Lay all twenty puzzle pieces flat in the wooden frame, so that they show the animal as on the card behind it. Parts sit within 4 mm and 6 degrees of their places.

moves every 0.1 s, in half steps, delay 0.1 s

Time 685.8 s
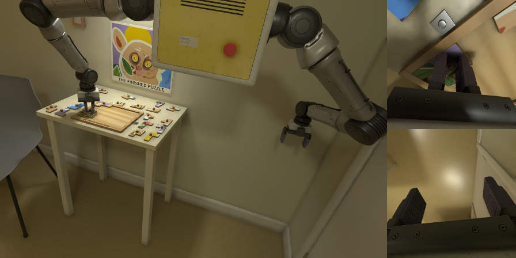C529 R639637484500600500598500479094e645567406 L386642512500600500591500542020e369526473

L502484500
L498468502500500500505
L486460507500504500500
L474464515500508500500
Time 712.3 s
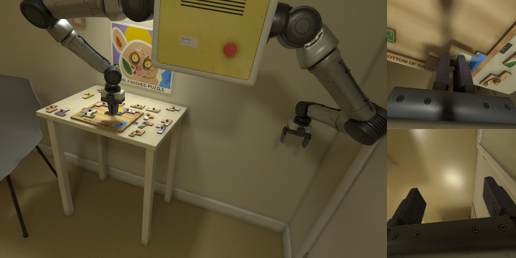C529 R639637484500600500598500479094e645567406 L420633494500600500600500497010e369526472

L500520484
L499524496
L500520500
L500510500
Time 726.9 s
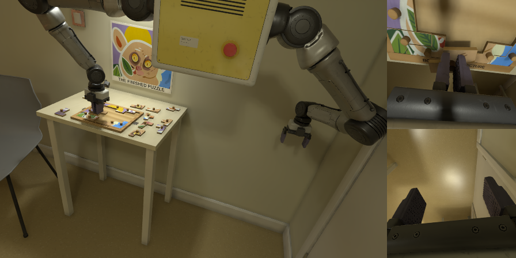C529 R639636484500600500598500479094e645567406 L406633494500600500592500461010e368518472

L519520496
L504524499
L498520500500500500500
L500510498
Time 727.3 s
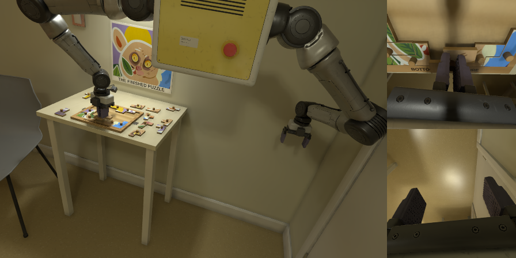C529 R639637484500600500598500479094e645567406 L409638494500600500590500456010e369524472

L498504500
hold
L500500500
hold
hold
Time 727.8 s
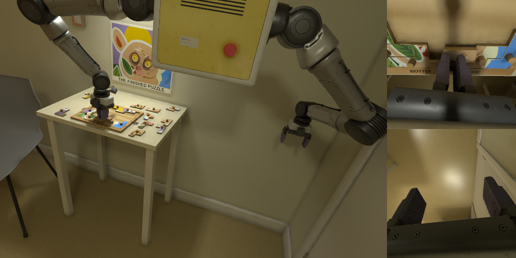C529 R639637484500600500598500479094e645567406 L409638494500600500590500456010e369524472

L500506500
L500510500
L500514500
L500514500
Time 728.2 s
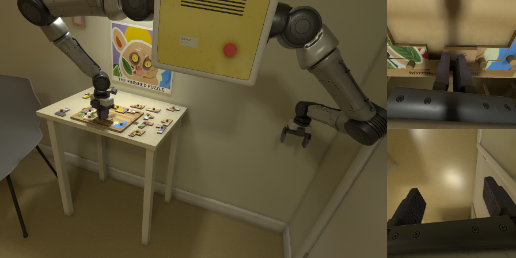C529 R639637484500600500598500479094e645567406 L409640494500600500590500456010e369526472

L501512496
L501506494500502500500
hold
hold
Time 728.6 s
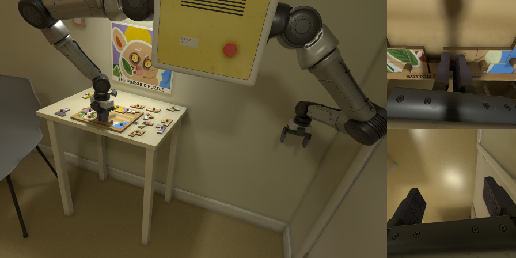C529 R639637484500600500598500479094e645567406 L409642493500600500590500455010e369527471

L500500498500500500510
L500500498500500500507
hold
hold
hold
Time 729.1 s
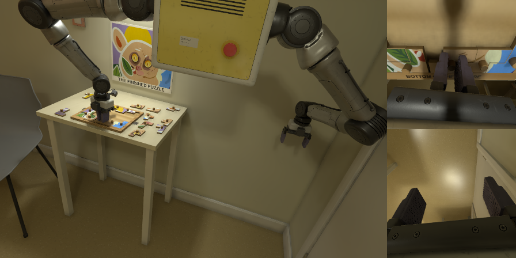C529 R639637484500600500598500479094e645567406 L409642493500600500590500456017e369527471

L500488502
L502472500500498500505
L514462503500492500500
L536462506500484500500
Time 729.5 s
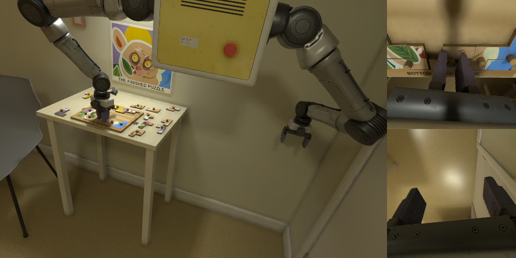C529 R639637484500600500598500479094e645567406 L409638493500600500590500457017e369523472

L570472510500470500500
L601486515500454500500e514556511
L617496517500446500500
L621500519500444500500
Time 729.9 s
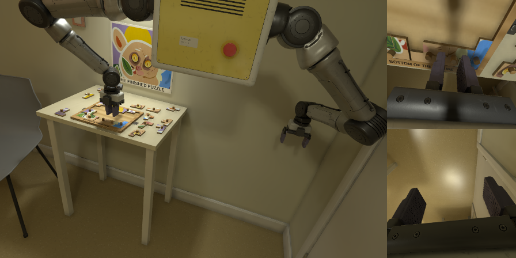C529 R639637484500600500598500479094e645567406 L426633496500600500598500482022e371534474

L619504517500444500500
L619508517500446500500
L595514514500456500500
L560520508500472500500
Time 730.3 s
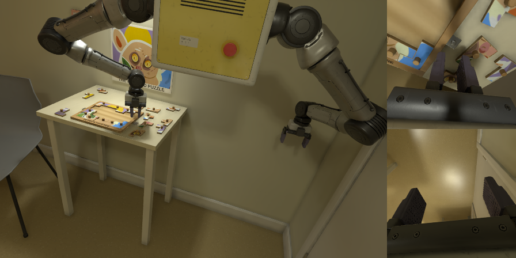C529 R639637484500600500598500479094e645567406 L452634499500600500597500523022e382557476

L526516504500486500500
L506508501
hold
hold
